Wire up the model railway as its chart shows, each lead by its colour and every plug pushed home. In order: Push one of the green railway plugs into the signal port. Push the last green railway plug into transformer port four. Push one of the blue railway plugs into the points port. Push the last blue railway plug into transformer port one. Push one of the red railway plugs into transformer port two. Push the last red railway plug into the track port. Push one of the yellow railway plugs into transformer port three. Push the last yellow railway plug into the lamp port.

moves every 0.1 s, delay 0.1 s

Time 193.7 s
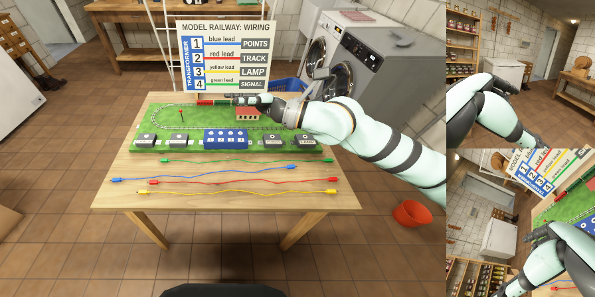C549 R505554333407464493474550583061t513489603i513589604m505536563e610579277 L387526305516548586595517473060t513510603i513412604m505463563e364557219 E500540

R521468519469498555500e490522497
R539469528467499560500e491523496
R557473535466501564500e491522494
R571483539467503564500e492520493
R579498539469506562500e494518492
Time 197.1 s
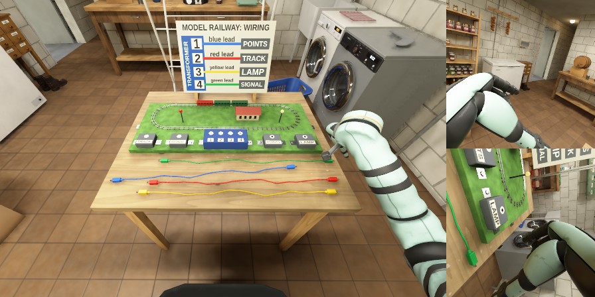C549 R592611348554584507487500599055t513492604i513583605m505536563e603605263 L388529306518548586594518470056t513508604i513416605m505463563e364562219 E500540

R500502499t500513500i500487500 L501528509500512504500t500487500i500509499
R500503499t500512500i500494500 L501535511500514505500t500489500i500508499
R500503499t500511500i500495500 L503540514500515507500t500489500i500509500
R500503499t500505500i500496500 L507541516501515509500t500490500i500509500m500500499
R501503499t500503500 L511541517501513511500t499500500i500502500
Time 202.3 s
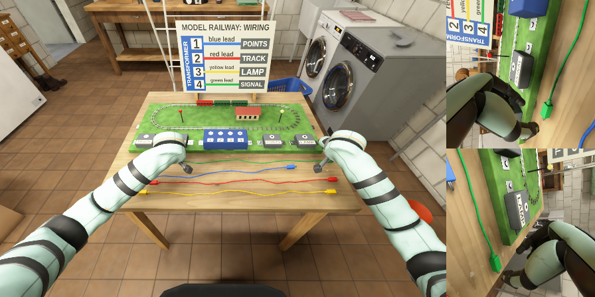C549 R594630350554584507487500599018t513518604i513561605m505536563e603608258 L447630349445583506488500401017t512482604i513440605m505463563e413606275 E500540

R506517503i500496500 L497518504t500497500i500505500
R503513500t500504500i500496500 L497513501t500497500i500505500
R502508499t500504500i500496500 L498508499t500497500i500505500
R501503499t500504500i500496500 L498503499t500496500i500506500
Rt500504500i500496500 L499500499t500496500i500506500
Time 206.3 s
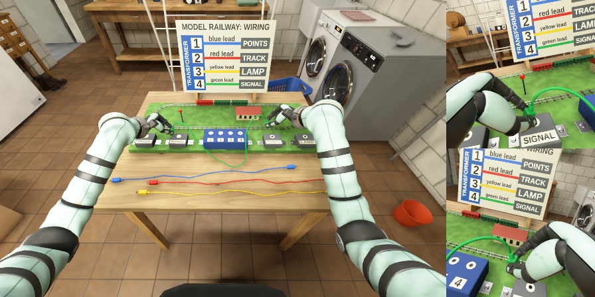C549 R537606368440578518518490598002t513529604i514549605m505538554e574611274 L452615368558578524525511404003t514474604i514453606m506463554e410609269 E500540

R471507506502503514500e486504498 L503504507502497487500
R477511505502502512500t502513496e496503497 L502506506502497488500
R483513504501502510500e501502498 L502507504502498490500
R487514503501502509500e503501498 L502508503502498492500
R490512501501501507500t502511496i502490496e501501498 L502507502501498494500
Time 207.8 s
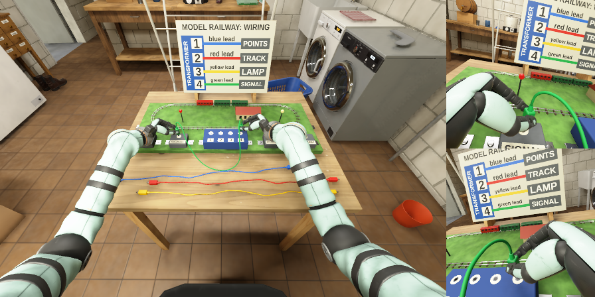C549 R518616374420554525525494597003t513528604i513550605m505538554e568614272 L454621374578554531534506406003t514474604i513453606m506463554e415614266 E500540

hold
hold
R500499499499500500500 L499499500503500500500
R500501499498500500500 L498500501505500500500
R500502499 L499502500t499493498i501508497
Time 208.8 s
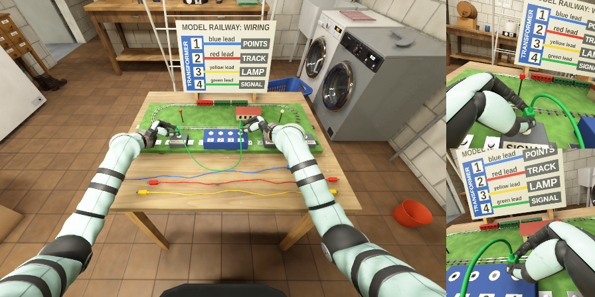C549 R518618374420555524525495597003t513529604i513550605m505538554e568614272 L454623374578553534534510406004t512474604i513453606m506463555e415614266 E500540

R500500499t501507498i501493498 Lt502489497i502510497m500500499
Rt501509497i501492497 L500500500t502488497i502511496
Rt501510497i501490497m500500499 Lt501488496i502513495m500499499
Rt501511496i501489496 Lt500486496i502514495
R500499499499500499500t502515494i503485494 Lt501482493i503518492
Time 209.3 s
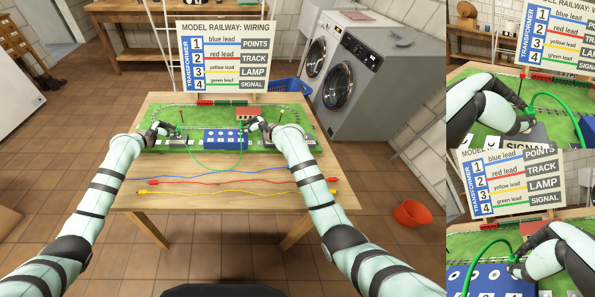C549 R518618374420555524525495597002t513529604i513550605m505538553e568615272 L454623375578553534534510406003t514473604i513453606m506462553e416614266 E500540

R500500500498500498500t502521491i504479490 Lt502477491i505523489
R500500500498500498500t502521491 L501500499
R500500500i503479490 L501501500499500501500m500500499
R500502500499500499500 L501502500
R499504499499500498500 L501504499499500502500
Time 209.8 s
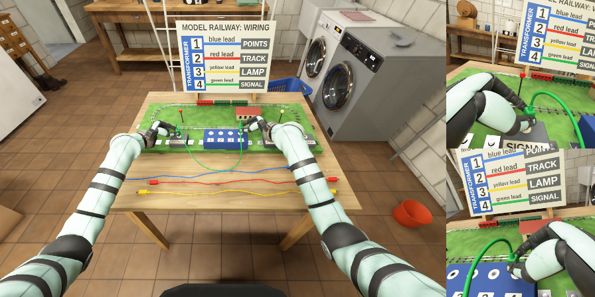C549 R517619374421557522525497597001t514530604i514549605m505538553e567614274 L454623375577554533534510406002t514473604i513454606m506462553e416614266 E500540

R499505499 L501506499500500503500
R500507500500500499500 L501507500
R500508500e504499501 L501509500499500501500
R500510500499500499500e504500500 L501510500
R500510501e501501500 L501510500t498478491
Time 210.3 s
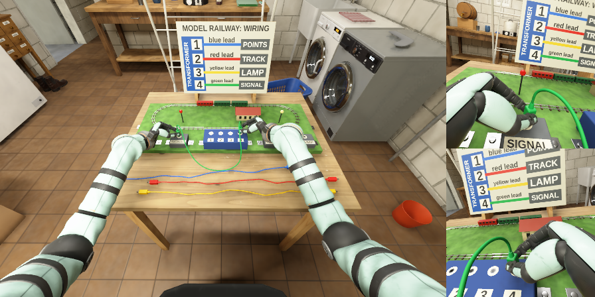C549 R517621375422559522525496597001t516530604i515549605m505538553e568614275 L454625376576555534534511406002t517472604i513453606m506462552e416614268 E500540

Re500501500
R499502500 Li505524488
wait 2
Lt496479491
Rt500514495i502485494 L502504500t497486495i503516493
R500501499t500503499i500496499 L502503500t499497499i501504499
R500500500t500499500i500501500 L502501500t500501500i500499500
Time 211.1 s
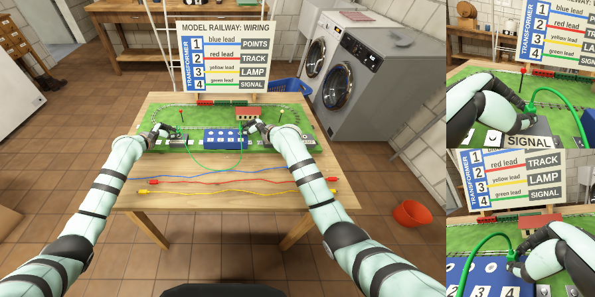C549 R517622375422559522525497597002t516530604i515550606m505538553e568614274 L454626375576555533534510406003t517473604i514453606m506462552e416615267 E500540

R499499500t499498500i499501500 L501499500t500501500i500499500
R500497499t500499500i500502500 L500496500t500502500i500499500
R502495498t500499500i500502500 L499495498t500502500i499498500
R505493497t499494500i499506500m500499502 L496493496t499506500i499491500m500500502
R510489496t498491500i499507500m500500505 L491489494t497509500i499489499m500503504
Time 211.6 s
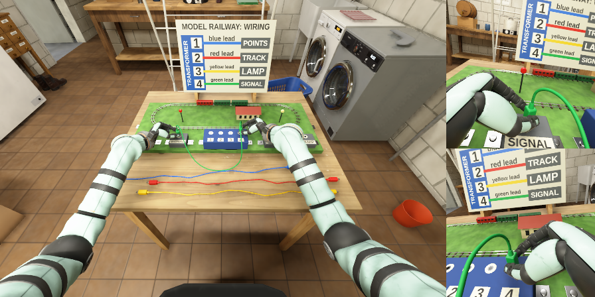C549 R518621374422559522525497597008t515526604i515554606m505537553e569614273 L453625374576556533534510406009t517477604i513449606m506462553e415614265 E500540

R515484494t498493500i499506500m500500505 L487484493t497506500m500500504
R517478493i499503500m500500505 L483479492t497501500m500500506
R518475494t499499500m500500504 L483476491m500500505
R515476495m500499504 L486476492m500500502
R510480496m500500502 L491480495m500500502
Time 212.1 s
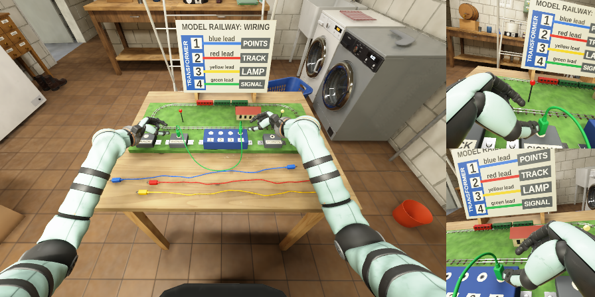C549 R527610371423559522525497597017t513519604i513559606m505537561e576612273 L445614370576556533534510406017t513482604i512440605m506463560e408612263 E500540

R505488498m500500501 L496489498
L499496499
Li500501500m500500502
hold
R501499498500500499500 L500498498500500501500
R502498497500500497500 L498497496500500503500
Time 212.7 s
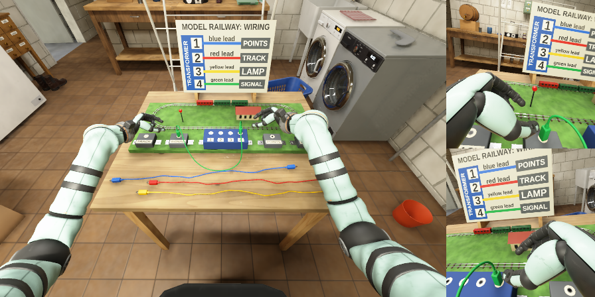C549 R528607371422559522525497597017t513519604i513559606m505537562e577611273 L444612370576556533534510406017t513482604i512440605m506464562e406611263 E500540

R504497495500499494500 L496497493499501506500
R506496493500497491500 L494496490498502509500
R507496492500497488500 L492494488497502512500
R509496490499497485500 L491494486497502514500
R510497489499496484500 L490494485497502516500
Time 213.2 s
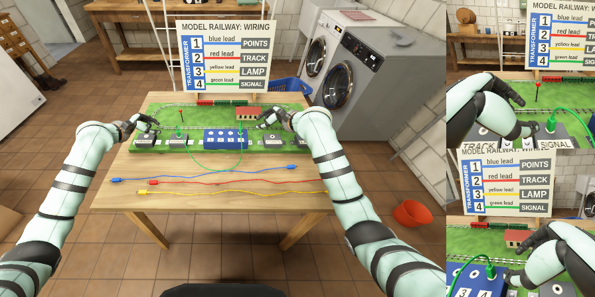C549 R531607368433572519521493598017t513519604i513559606m505537562e581609274 L440611365566569529530512405017t513481604i512441605m506463563e400608262 E500540

R510497489499496484500 L490495485496503516500
R509499490499496483500 L490496486496503516500
R509501491499496483500 L491497486496503517500
R509503490499495483500 L491499486496503517500
R509504490499496483500 L491500486496503517500
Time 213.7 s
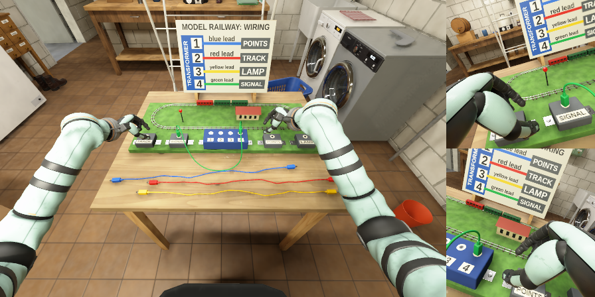C549 R537607363455588515512490599017t513519604i513559606m505537562e586606276 L434610358545586522522514403017t513481604i512441605m506463563e394603261 E500540

R508505490499496483500 L492501486497503516500
R508506490499496483500 L492502487497502516500
R508506490499496483500 L491502487496502517500
R507506491499496483500 L492502487496503517500
R508506491499496483500 L492502487496503517500
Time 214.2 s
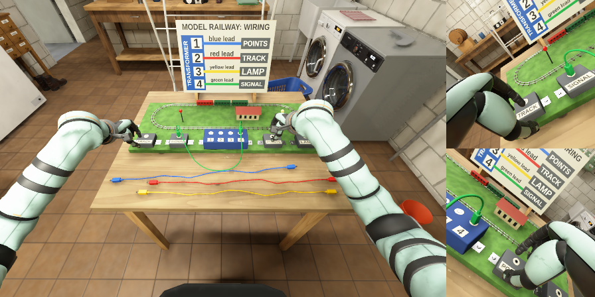C549 R542611358485598511501489599017t513519604i513559606m505537562e589603276 L428612351516598515513513402017t513481604i512441605m506463563e389598261 E500540

R508506490499496484500 L492502486496502516500
R508507490499496484500 L492503486496502516500
R508508489499496483500 L491505486496503517500
R509510489499496483500 L491507485496503517500
R510513488499496483500 L490511484496502516500
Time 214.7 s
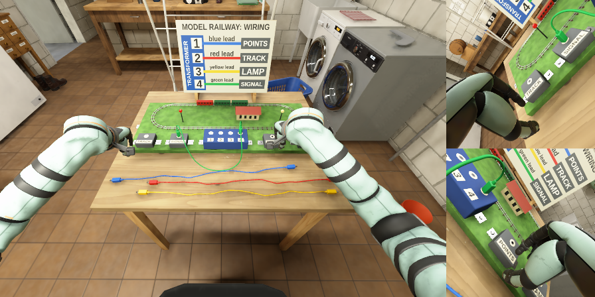C549 R548617352519598510489492599017t513519604i513559606m505537562e592602276 L421615343482598507504508400017t513481604i512441605m506463563e385594260 E500540

R511515488499496484500 L489515483496502515500
R511516488499497486500 L489518482497502514500
R511517487499497487500 L488519483498502513500
R510516488500497489500 L489519484498502511500
R508514490500498492500 L491517487498501509500
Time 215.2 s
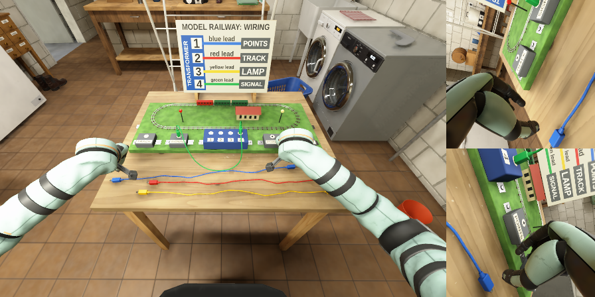C549 R555626346545589511481498598017t513519604i513559606m505537562e595604271 L414625334457590503498503400017t513481604i512441605m506463563e382595254 E500540

R507511493499499494500 L494513490498500506500
R505508495499499495500 L496509492498500504500
R503503497 L498504496
R501500498 L500500498500500501500
hold
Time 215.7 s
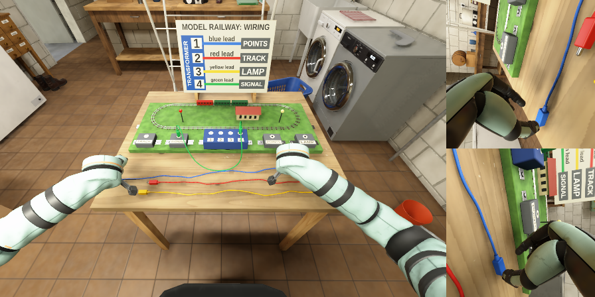C549 R558631344553584511479500598017t513519604i513559606m505537562e596605269 L411631330449586501497500400017t513481604i512441605m506463563e382596251 E500540

R500498499
R501500500t500503501i500496500 L500500500t499496500i500504500
R502506500t500504501i500495500 L498506500i500505500
R503510500501500500500t500505500i500494500 L497511500t500495500i500505500
R504512500t500506500i500494500 L497512499t500496500i500505500
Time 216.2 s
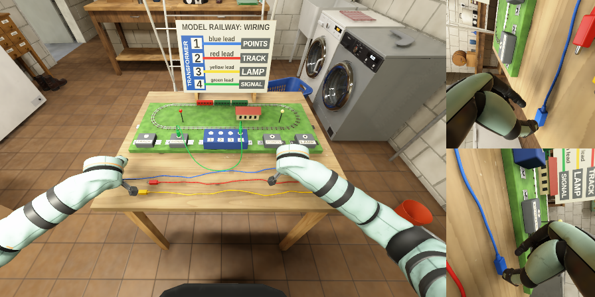C549 R558633344553584511479500598012t513521605i513556606m505537562e597605269 L411633330449586501497500400012t512478604i513444605m506463563e382597251 E500540

R504511500t500506500i500494500 L497511499t500496500i500505500
R503508499i500494500 L498508499t500496500i501505500
R502505499t500506500i501494500 L499505499t500496500i501505500
R501502499t500503499i501496499 Lt500496500i501505500
Rt500508497i501492497m500500499 Lt500498499i500503499
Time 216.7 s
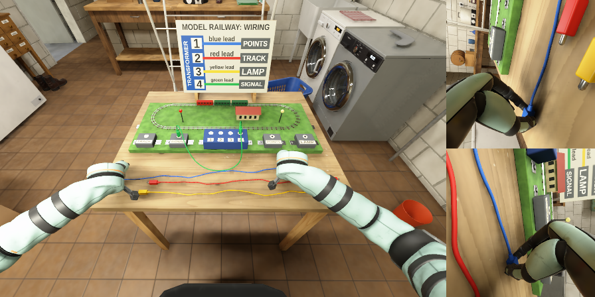C549 R559638344553584512479500598004t513527605i513550606m505537562e597606268 L409638330449586501497500400004t513474605i513450606m506463563e382598250 E500540

Rt501513495i502487494m500500497 Lt501493498i501508497m500500498
Rt502514495i503485494 Lt501488496i502513495m500500497
Rm500500497 Lt501487496i502513495
Rm500500497 Lt501487496i502514495m500500497
R500500499
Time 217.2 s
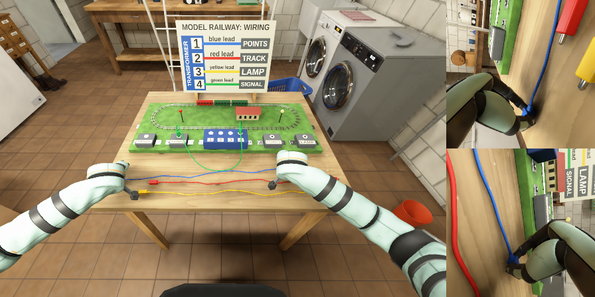C549 R560638344553584512479499598002t513529604i514549606m505537559e597606268 L409638330449586502497500400002t513472604i513451605m506463560e382598250 E500540

R500499499500500501500m500500497 L501498499m500500497
R499494499500501503500 L502492500500500498500
R498487500500501506500 L504485501501499494500t501490497i502510496m500500497
R497480501501502509500m500500498e503495503 L507478502502499491500t501494498i501506498
R497477501501503512500 L511473503502499489500m500500498
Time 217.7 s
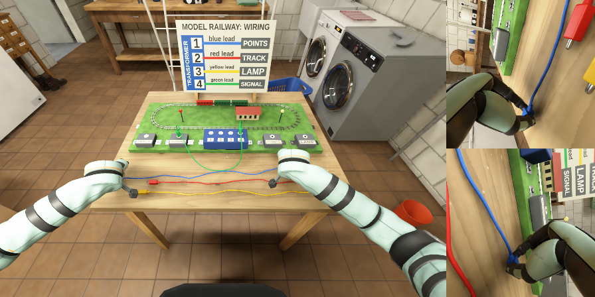C549 R559634344547587512480498598002t513529604i515549606m506537555e598605268 L411634330454589502498501400002t513472604i513452605m506463556e382596250 E500540

R497476503501504514500 L515471506502498486500
R498477506502504516500 L518470509502498484500i501506498
R499481508502504517500 L521472512502498484500
R500485509502504517500t503513495m500501499 L524474513503498484500
R500488510502504517500 L525476514503498483500
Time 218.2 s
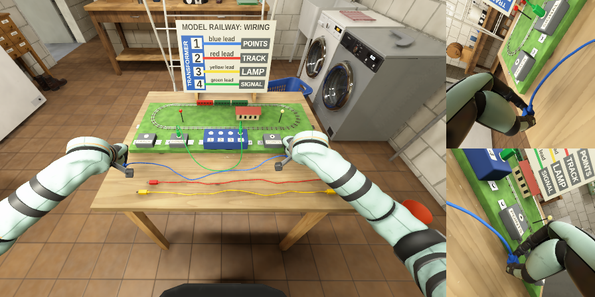C549 R557624347524596511488491599002t513529604i515549606m506537553e599604268 L420621335477597504502505400003t513473604i513451605m506463555e383595255 E500540

R501489510502504517500 L525477515503498483500
R501488510502504517500 L525478515503498483500t501493498i501507498
R501489510502504517500 L525478515503499483500t501491498i501509497m500499499
R500490510502505518500 L525478515503499483500t501490497i501510496
R500490510502505518500 L526479515503498483500t501489497i502511496
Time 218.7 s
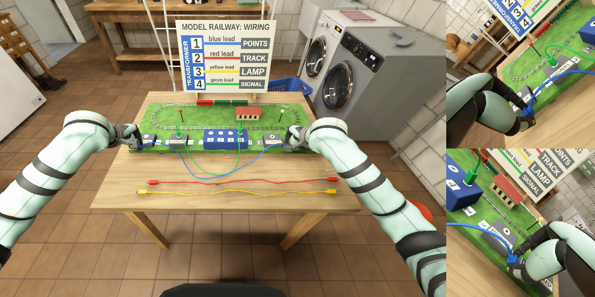C549 R556619354493599513500486599002t513529604i515549606m506538553e600603267 L435609344509599509508508401003t513473604i513451605m506463554e389596263 E500540

R500491510502504517500t503513496 L527481515503498483500t501487496i502512495m500500499
R500492510502504516500 L528484516503498483500i502513495
R499494511502504517500 L530488517503498483500
R498496512502504517500 L532492518503498483500t502486495
R497498513502505517500 L535495519503498483500
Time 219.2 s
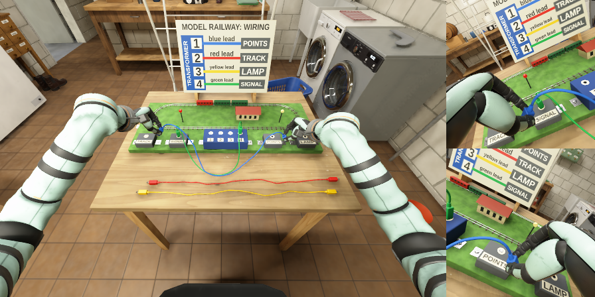C549 R554615361459589518514486598002t514528604i515548606m506538553e598606267 L453600355543589515515509402003t512472604i513452605m506462553e400599273 E500540

R497499513503505517500 L536498520503498483500
R497500513503504517500 L537500520504498483500
R496501513502504517500t504514496 L537503519504498483500
R496502512502505517500 L535507519503497483500
R496504510502505516500 L532513517503497484500
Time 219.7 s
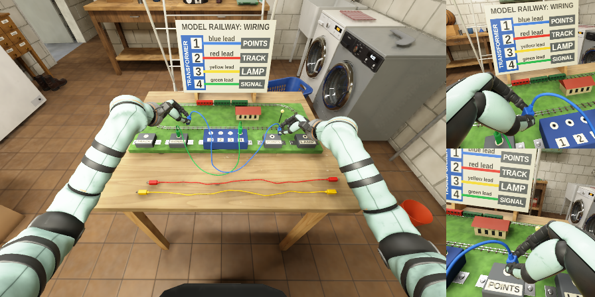C549 R551615369434571526526490596002t514528604i515548606m506538553e592610267 L474600367568570520521508403002t512472604i513452605m506462553e417605277 E500540

R497506508502504513500 L525521513503498487500
R498508506502503510500 L518526509502498490500
R498508503501502507500 L511525506502499493500
R499506501501501505500 L506523503502499495500
R499504500501501503500 L503518501501499497500t503488496i502512495
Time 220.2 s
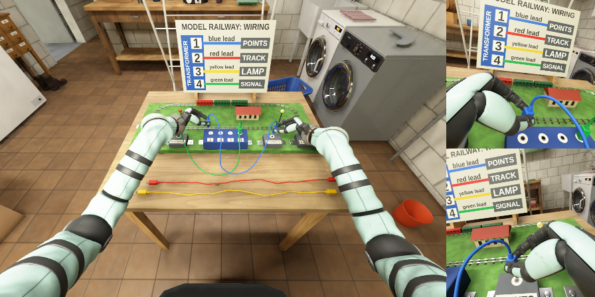C549 R550619373423556531533493594003t516528605i515548606m506538553e588612266 L485610373580555524525506403002t512472604i513452605m506462553e425610275 E500540

R499503500500501502500 L502511500500499498500t502492498i501508497
L500504499t502494499i501505499
Lm500500501
Li501506498
hold
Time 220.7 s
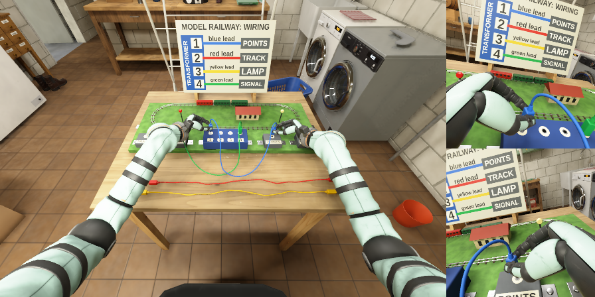C549 R550621374421553532534494594003t516528605i515548606m506538553e587613266 L486616374582552525526506404003t513472604i513451606m506462553e427612274 E500540

hold
R500499499500500497500 L499500499500500499500
R500499499499500495500 L498501500499500498500
R499501499 L498502500499500498500
R499503499500500499500 L499502499
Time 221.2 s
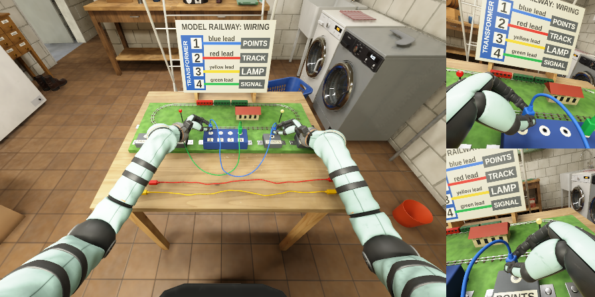C549 R550621374424557531534494594003t516528605i515548606m506538553e587613266 L486617374582551525526505404003t513473605i513451605m506462554e427612274 E500540

R499503499 L500503499
R500502499 L500502499
hold
R499500499 L500500499t501492498i501507498
Rt500514495 Lt500491497i501509497
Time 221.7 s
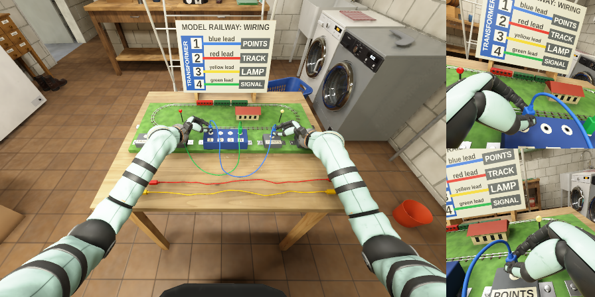C549 R550623374424557532534493594002t516528605i515548606m506538553e587613266 L486618374583550525526505404003t514473605i513451605m506462554e427612274 E500540

Lt501490497i502510497m500500499
Lt501489496i502512496
Rt501516494i501483493 Lt501485495i503515494
R500500499499500499500t502522491i502478489 L500500499t502479491i504521490
Ri503477489 Li503522490
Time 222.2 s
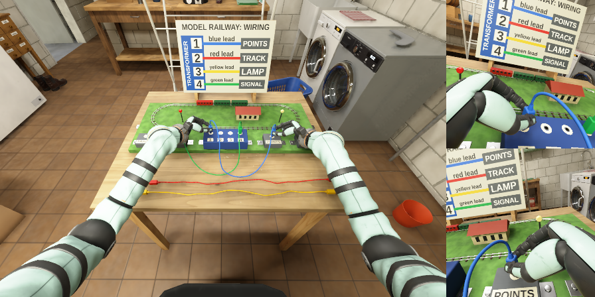C549 R550623374424557531534494594002t515529604i514548606m506538553e587613266 L486618374583550525526505404002t514472604i515452605m506462553e427612274 E500540

R499501499499500499500 L500501499t501480492i503519491
R498502499500500498500 L500502499500500501500t501479491i504521490
R498504499500499498500 L500504499500500502500
R498506499499499498500 L501505499500500502500i504522490
R499507500 L501507499500500502500
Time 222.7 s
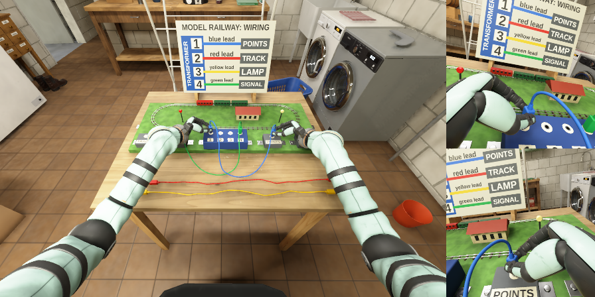C549 R550623374425559531533493594002t516529604i513548605m506538553e587613267 L486619375582551525526506404001t514471604i514452605m506462553e427612274 E500540

R499509500 L500509500
R499510499t499522491 L500510500
R498510500 L500510500
Rt495521491
R499505500 Lt497481492i503523489
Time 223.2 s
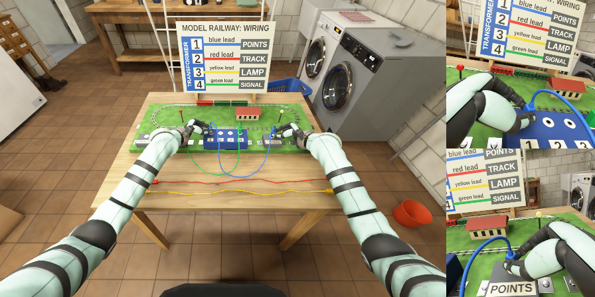C549 R550626375426559531533493594001t519530604i513548605m506538553e587613268 L486621375582552526526506404001t517470604i514451606m506462553e427613275 E500540

hold
hold
R499503500t497511497i502488496 L501503500t498490497i501512496
R499502500t500499500i500499500 L501502500t501500500i499500500
R499500500i500501500 L501500500t500501500i500499500
